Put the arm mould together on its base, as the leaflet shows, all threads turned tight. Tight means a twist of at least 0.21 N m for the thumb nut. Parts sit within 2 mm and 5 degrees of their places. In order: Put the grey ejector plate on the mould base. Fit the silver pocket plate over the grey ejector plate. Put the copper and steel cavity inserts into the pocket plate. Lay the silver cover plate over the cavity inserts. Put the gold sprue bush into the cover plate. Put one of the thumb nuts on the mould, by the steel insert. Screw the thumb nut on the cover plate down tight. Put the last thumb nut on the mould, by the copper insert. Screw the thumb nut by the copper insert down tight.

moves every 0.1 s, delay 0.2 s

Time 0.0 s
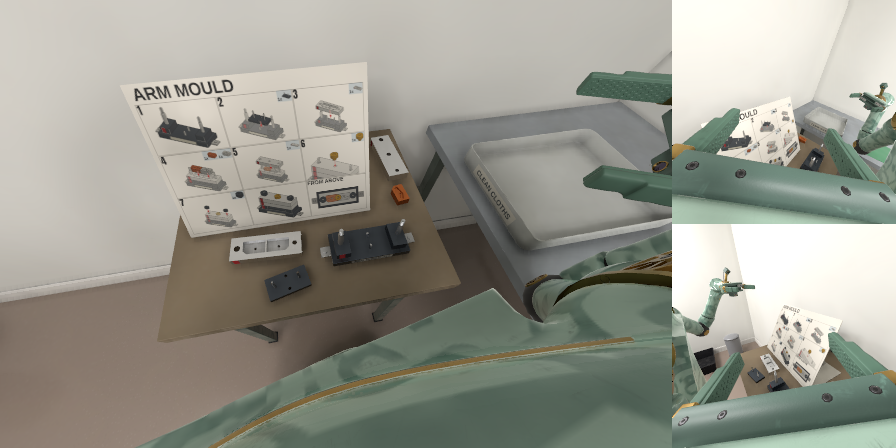C559 R557535299406507532531486594110e589601271 L416525298573508568569499427110e377579217

hold
R499501505500500499500
R496504515499500498500
R494506527497499497500
R492506538496499496490
R490507546496499494500e512489514
R488508551496500493488e512486519
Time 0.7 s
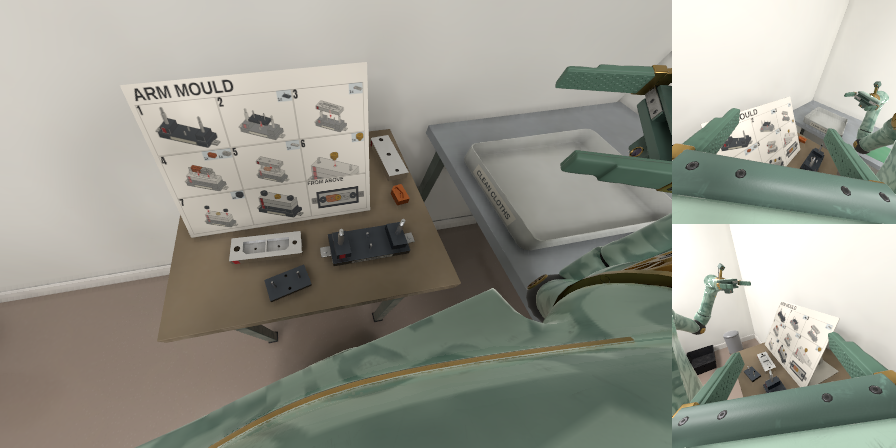C559 R555537307405511531529488595110e590600271 L416525298573508568569499427110e377579218

R487508554496500493500e512483521 L500499499
R487509555496500493488e512481523
R488509555496500493500e510479526
R488510555495501493489e508478528
R487510555495501493500e505476529
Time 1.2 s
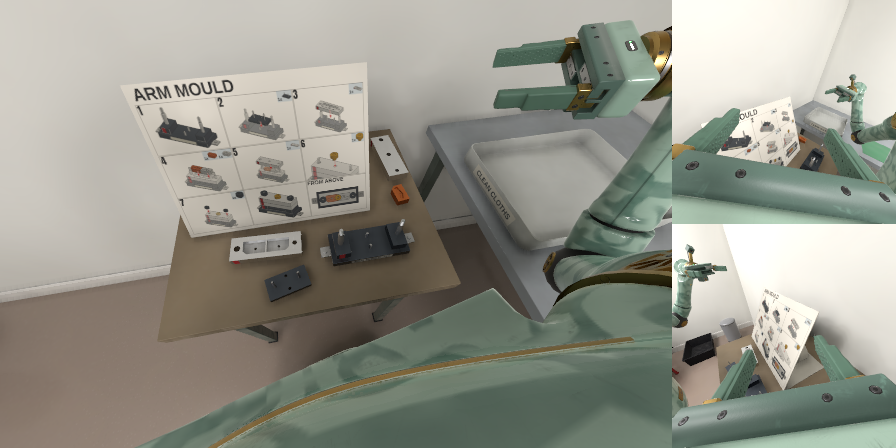C559 R548542334407525527526492596076e596592280 L416525298573508568569499427110e377579217

R487511554496500493495e502475530
R488512553496500493500e498475530
R488514554496501493500e494476530
R488515549496501494500e490478527
R490517543497501495500e488483523
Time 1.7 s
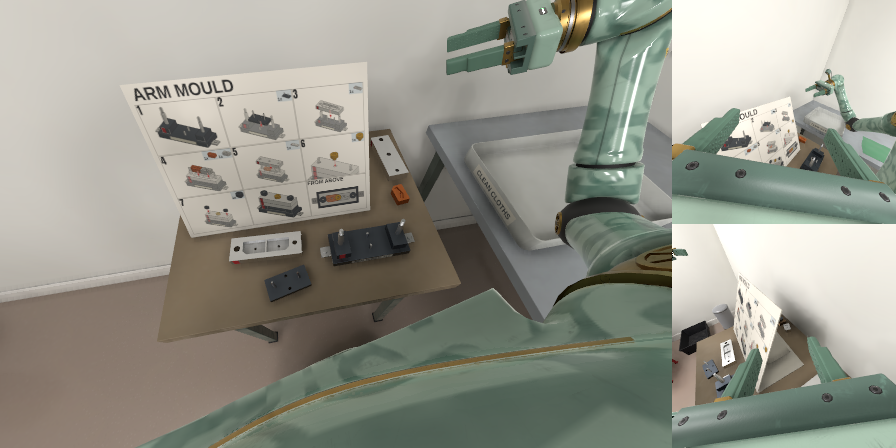C559 R542549362411540523524498597060e598579296 L416525298573508568569499427110e377579217

R493516531498501496500
R496516519
R498510509500501499500
R500504503
hold
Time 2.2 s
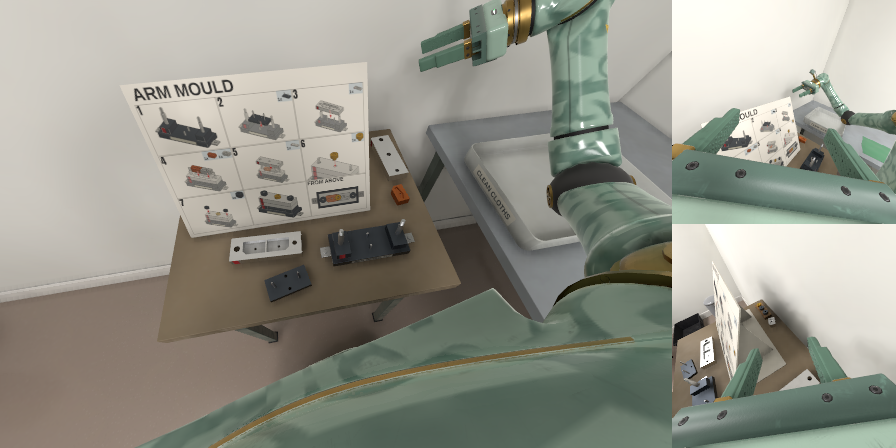C559 R538558378414547522525500597060e594571306 L416525298573508568569499427110e377579217

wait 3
R500499499
hold
R500499499
hold
hold
L502510499497500500500
L505520499492500500500
L511527497484501500500
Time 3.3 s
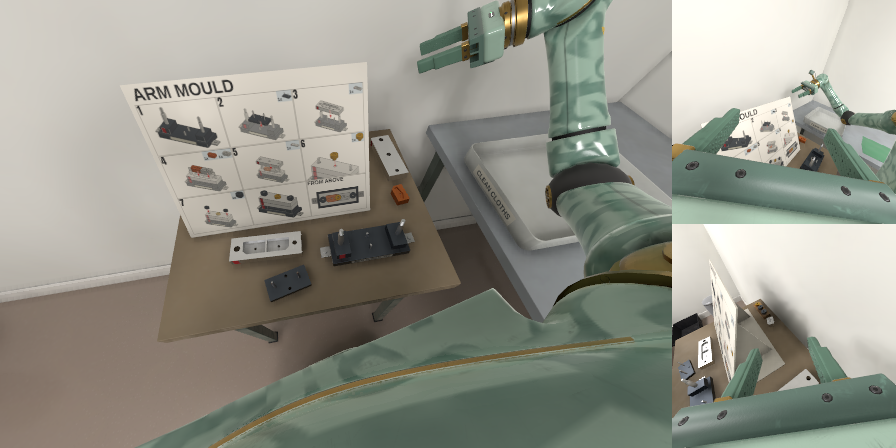C559 R538558379415547522525500597060e593572306 L416525298573508568569499427110e377579217

L516530495476503501500
L521529494471505502500
L523527493469506502495
L525526492469508503500e490478520
L527525490469510504488e495482528
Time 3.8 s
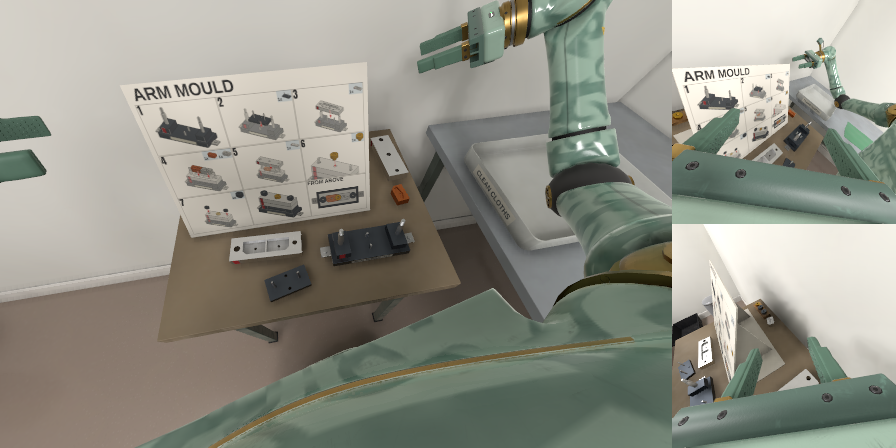C559 R538558379415547522525500597060e593572306 L423539296575533557565472430110e374575214

L531525489471513505500
L534526488473515506488
L538528487477519508500
L541531487482521510489
L541533488490522513500
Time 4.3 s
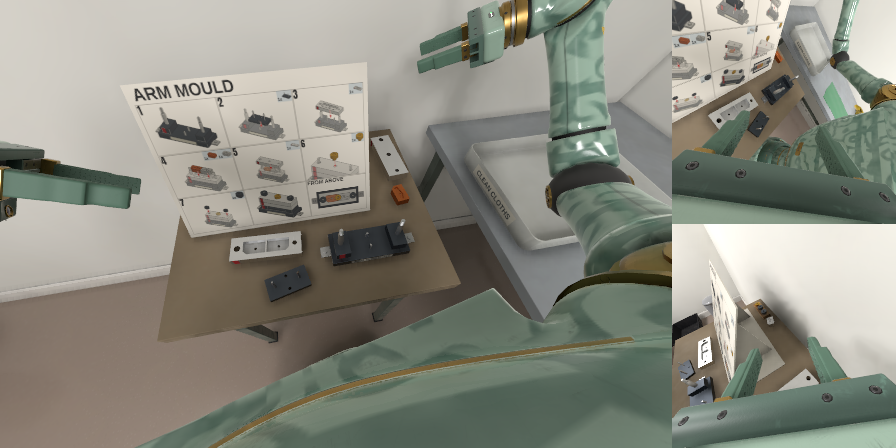C559 R538558379415547522525500597060e593572306 L439553291579559515555442440086e372566229

L540535489498522515493
L536537491506520518500
L533540493512518520500
L529542495516515522500
L525543497519512522500
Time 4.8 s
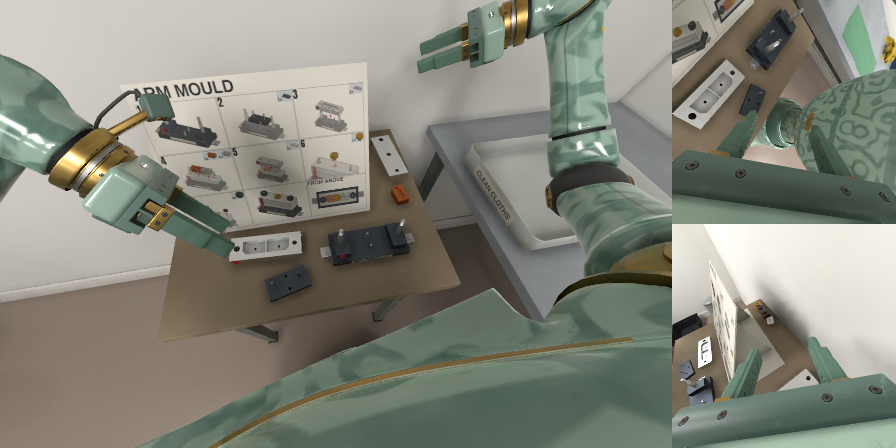C559 R538558379415547522525500597060e593572306 L459572286559579484545451426068e380562249

L521546499519509520500e520499522
L517548500518507518497e520504518
L511544500513504513497e516509511
L507538500509502508500e511511504
L503529500505500504500e506511499
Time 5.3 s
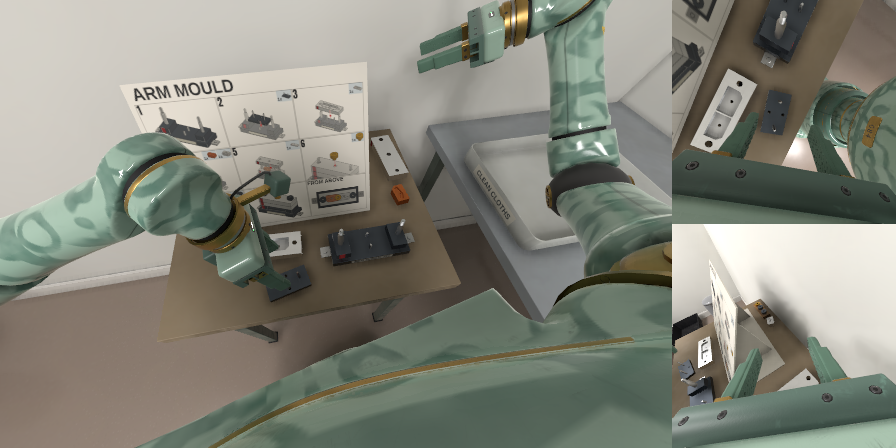C559 R538558379415547522525500597060e593572306 L471596286524597503540492409065e390560262

L501519500e503508497
L500509499e501505497
L500502499500500500500
hold
hold
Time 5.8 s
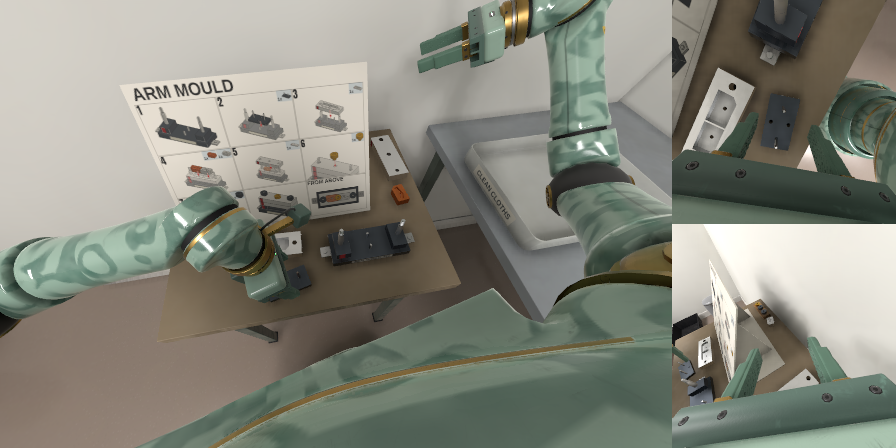C559 R538558379415547522525500597060e593572306 L472608286519598508540500408065e393565262

hold
L500500500
L499505500500500500495
L497514501
L496519501500499501500
L498518500
L499515500
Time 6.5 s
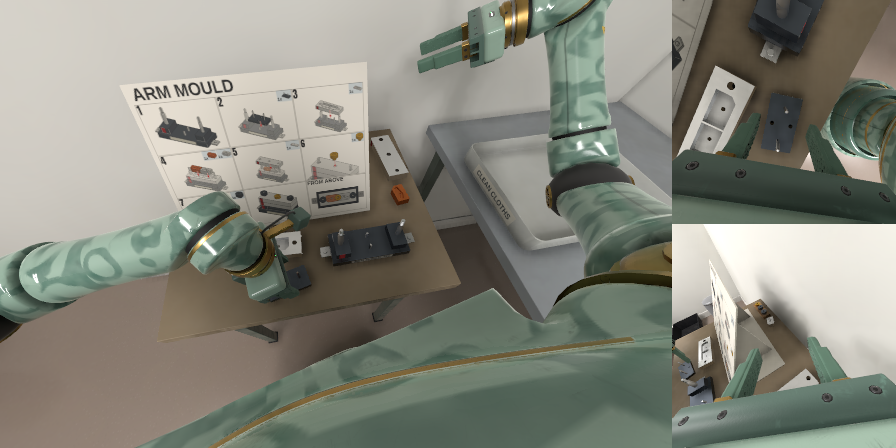C559 R538558379415547522525500597060e593572306 L471611286519598508540500408060e393566261

L500512499
L500509499501500500497
L500504500501500500497
Le499497500
hold
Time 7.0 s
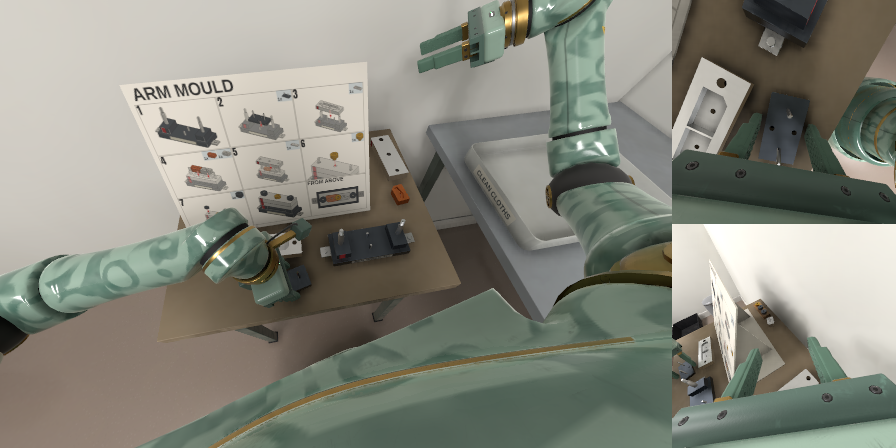C559 R538558379415547522525500597060e593572306 L471618286518598509541501409057e393570259

L500500499500500500460
L500500499500500500460
L500500499500500500490
L500500499500500500490
L500496497500500500490
L502489494
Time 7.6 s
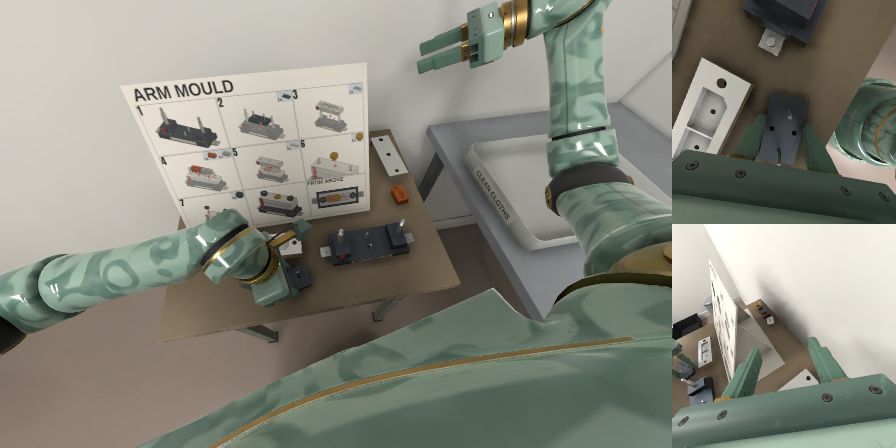C559 R538559379415547522525500597060e593572306 L471618286518598509541501409046e393569259

L506480492500501500500
L513472492500502500500
L522466496500503500500
L531463505500504500500
L537465514500505500500
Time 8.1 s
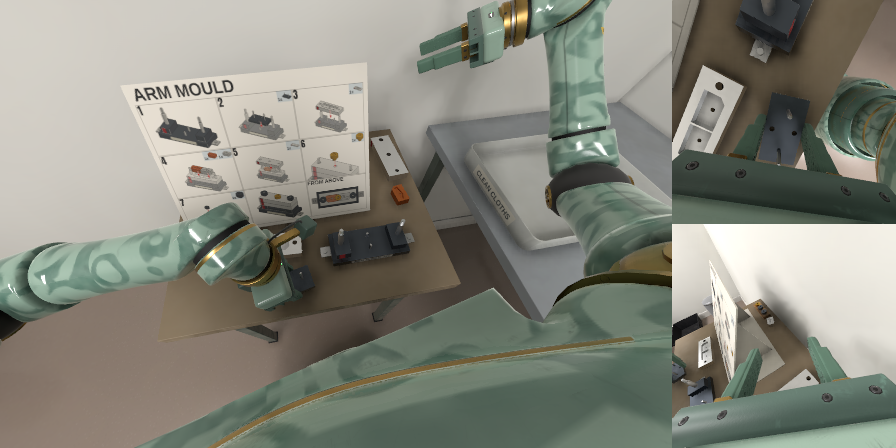C559 R538558379415547522525500597060e593572306 L475610283518598509539501408046e394566262

L540470521500506500500
L542475525500507500500
L542479529500507499500e543486522
L542486532501506499500
L541493533501506499500
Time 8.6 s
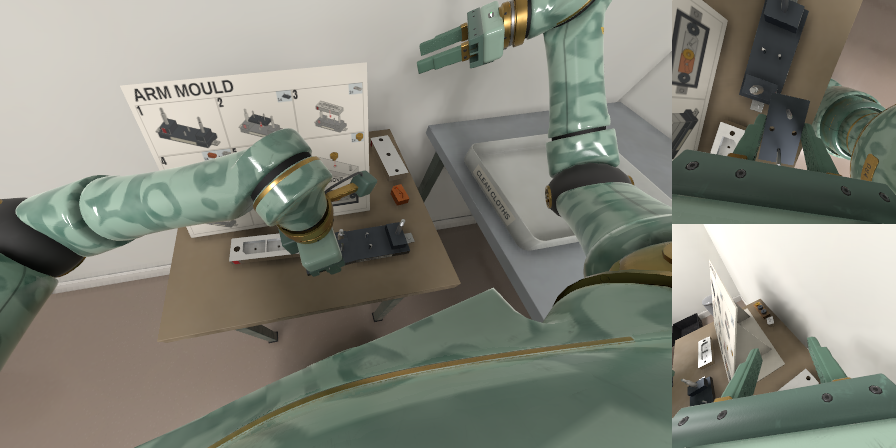C559 R538559379415547522525500597060e593572306 L495594293519598506529500404046e413555278

L535503529501505500500
L526513523501504500500
L515523515501503499500
L506530507
L501530502
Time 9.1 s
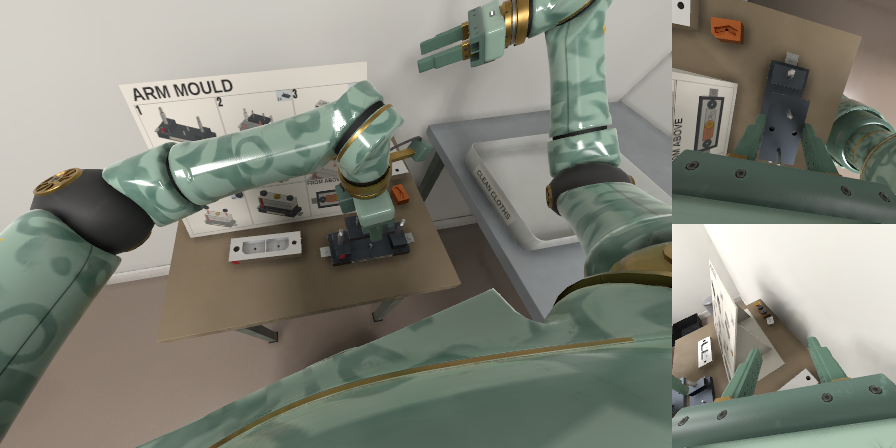C559 R538558379415547522525500597060e593572306 L512595307519598504520500402046e433551284

L499524500e501518494
L499514500
R500499499
L500501499
L500499499
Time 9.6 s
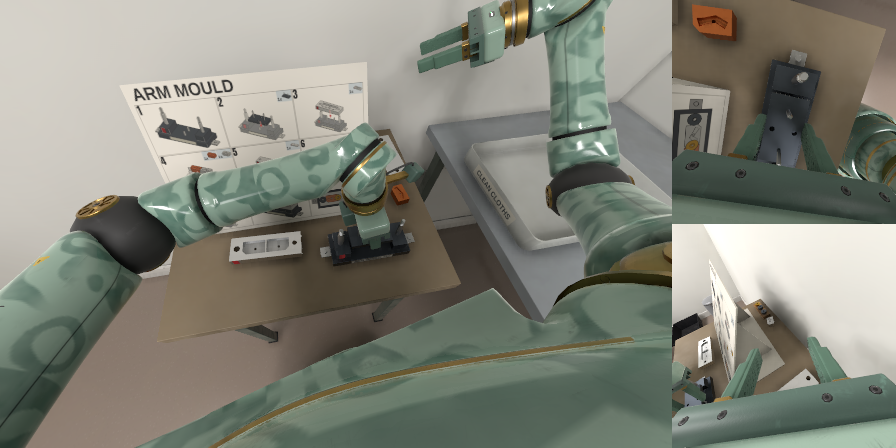C559 R538558379415547522525500597060e593572306 L513608308520598504520500402046e435560281

hold
hold
hold
L500498499
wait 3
L500500498
L501502498
L501506498
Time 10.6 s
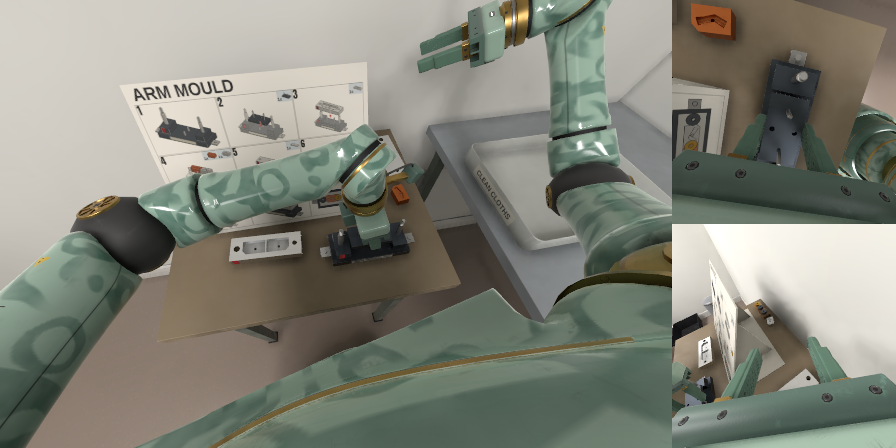C559 R538558379415547522525500597060e593572306 L513608308520598504520500402046e435560281

L500509499
L500509499
L500507500
L500507499
L500506499
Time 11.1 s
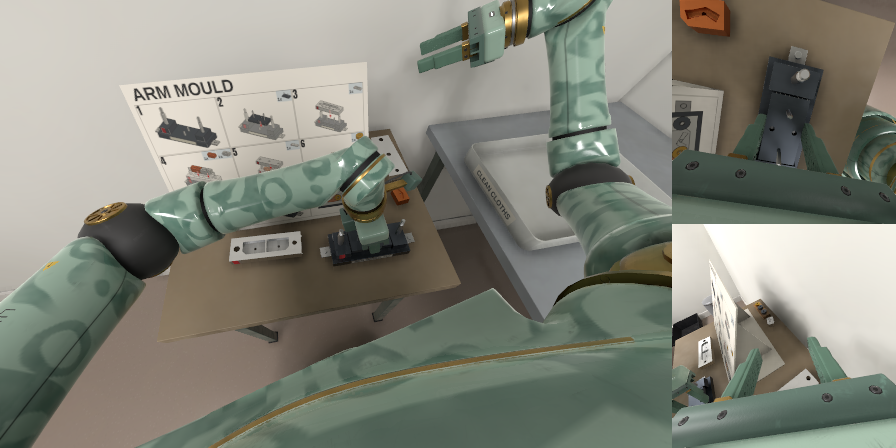C559 R538558379415547522525500597060e593572306 L514612308520598504520500402046e435562280

L499504499
hold
hold
L500501499500500500510
L500501499500500500509
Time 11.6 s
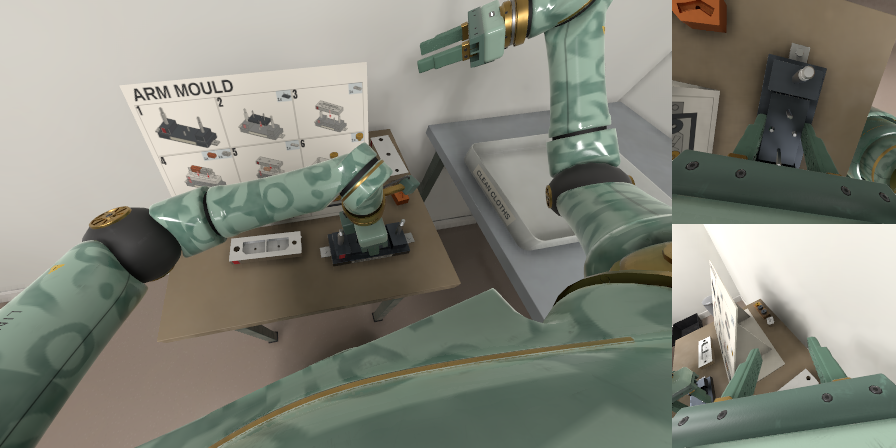C559 R538558379415547522525500597060e593572306 L513614308520598504520500402046e435563280

hold
hold
L500495500
L500488500
L498483500
L494482499501500498500
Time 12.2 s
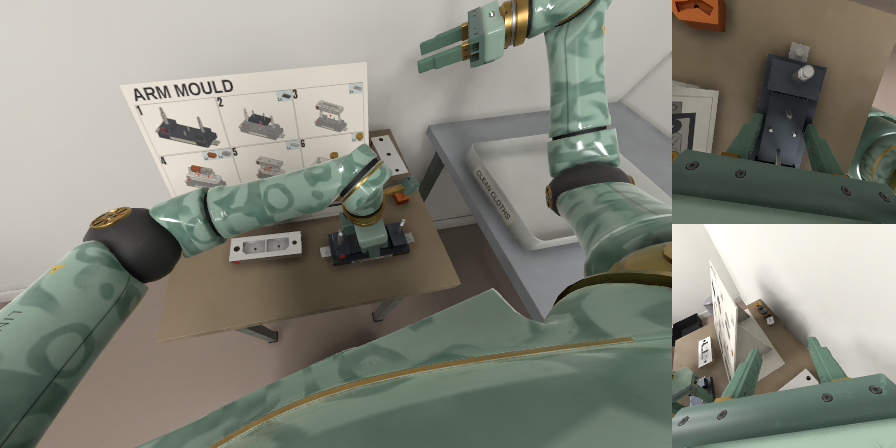C559 R538558379415547522525500597060e593572306 L513614308520598504520500402055e435563280

L486484499501501496500
L477486498501501493500
L468489498501501490504
L459491498501501486500e446519476
L454493497501502485506e443522468
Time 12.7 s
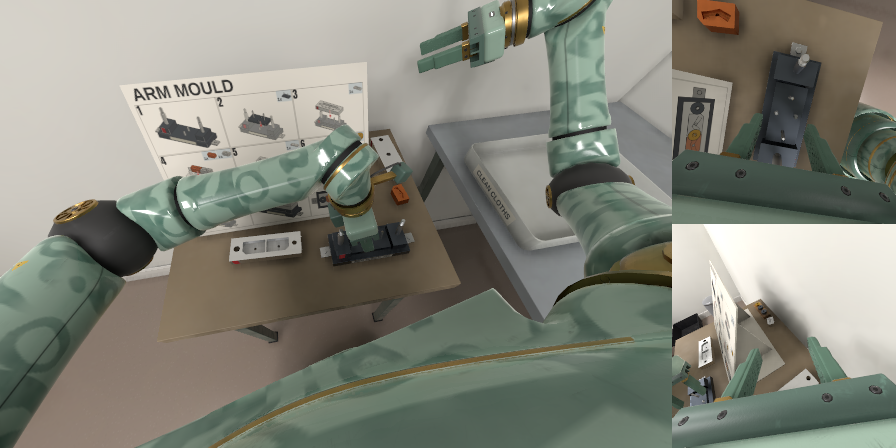C559 R538558379415547522525500597060e593572306 L508606307525597505519501402055e427561280

L452495497502502485500
L452496497502501485506
L452498498502501484500
L451501498502502484503
L452504497502502485500
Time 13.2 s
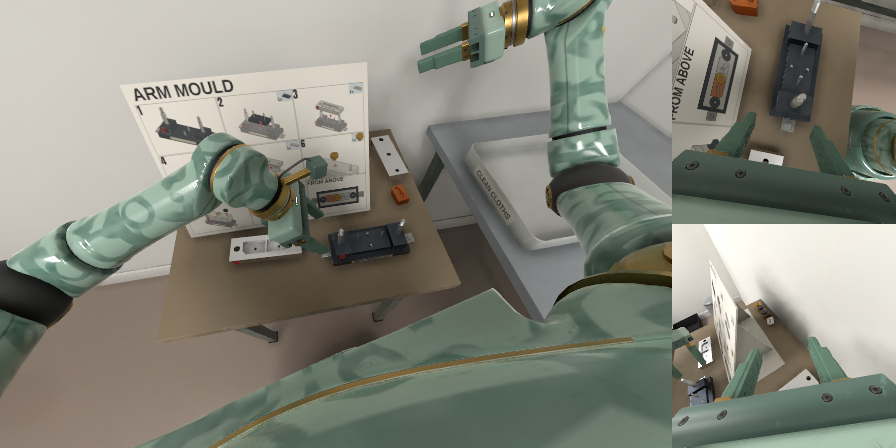C559 R538558379415547522525500597060e593572306 L485602306549587508516500401071e399570264

L457508498502501487500
L464511498502500489500
L473513499501500491500
L485513499
L494510499500501498500
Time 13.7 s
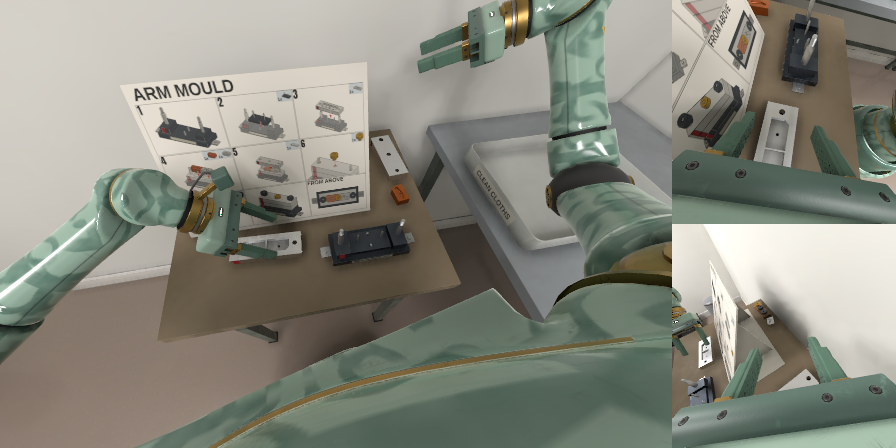C559 R538558379415547522525500597060e594572306 L461605305570571510514500401074e383575241

L499505499
hold
hold
hold
L500506500500500500495
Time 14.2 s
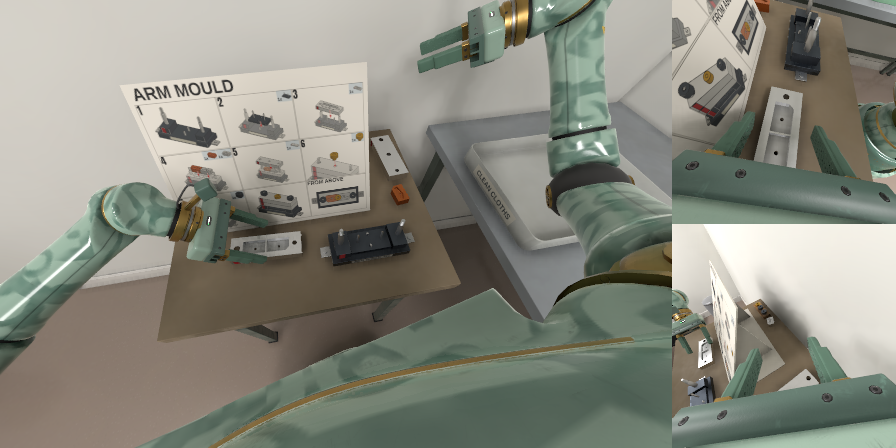C559 R538558379415547522525500597060e594572306 L457609305573568510513500401074e382577237

L499511500500499500493
L499513500
L500511500
L501509499
L500508499
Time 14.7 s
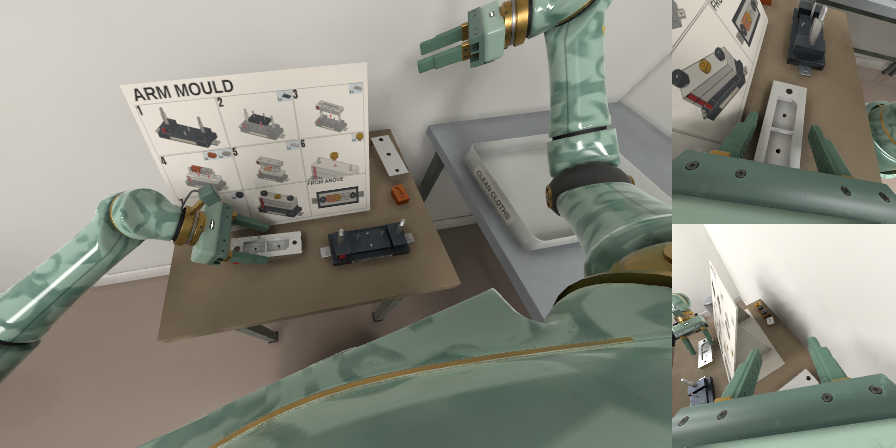C559 R538558379415547522525500597060e594572306 L457614305573568510514500401067e382578236

L500505500
Le503504500
hold
L500499499500500501460
L500499499501500501460
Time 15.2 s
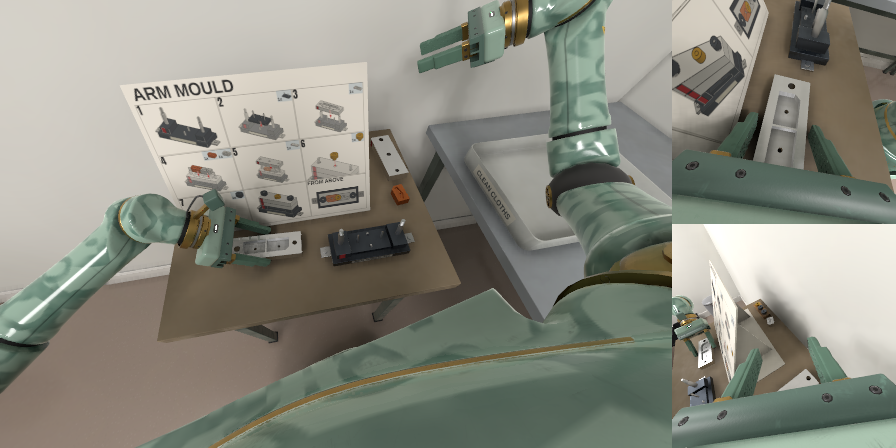C559 R538558379415547522525500597060e594572306 L457616305573568510514500401067e383580236

L500500499500500500460
hold
L500499500500500500460
L500499500500500500490
L500497500500500500490
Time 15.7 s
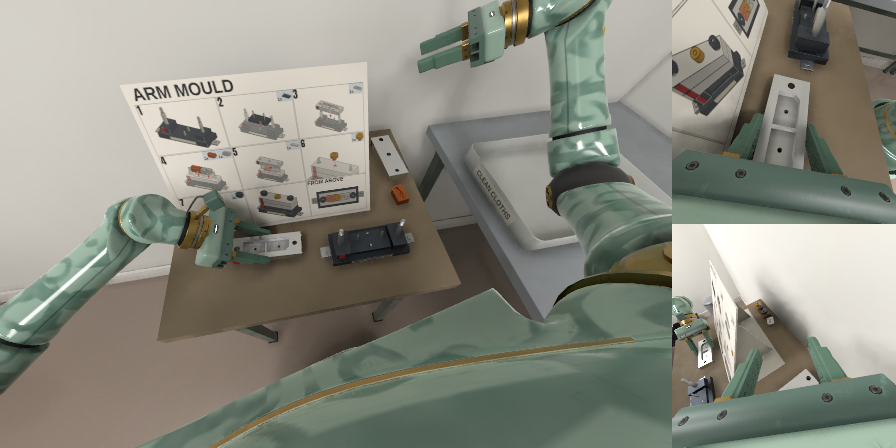C559 R538558379415547522525500597060e594572306 L457616305573568510514500401054e384580236

L501490500500500500490
L503479499
L508469497
L514462495
L524459493
L534458491501499499500
